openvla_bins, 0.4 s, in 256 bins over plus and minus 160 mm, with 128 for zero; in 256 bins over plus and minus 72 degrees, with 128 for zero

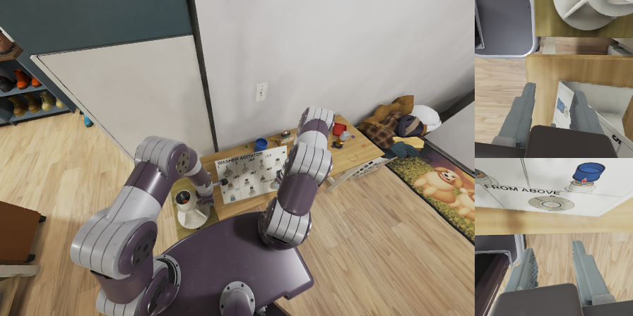R 251 159 910, 0 57 82, 85 -43 29, 41. L -137 208 790, 0 57 82, -21 -81 55, 41. Base. Camera 955, 0 -57 -82

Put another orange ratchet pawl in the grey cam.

128 128 128 128 128 128 110 129 128 128 128 128 128 110 126 76 128
